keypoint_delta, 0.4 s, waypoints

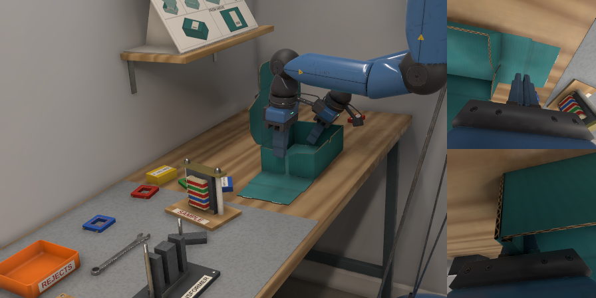R 235 567 1529, -44 86 26, -50 1 -87, 13. L 108 497 1260, -9 100 5, -49 0 -87, 5. Base. Camera 595, -2 36 93, 100 7 0

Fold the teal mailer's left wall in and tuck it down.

R500502500493501489506500512 L459536431511501497506501488 B500500500
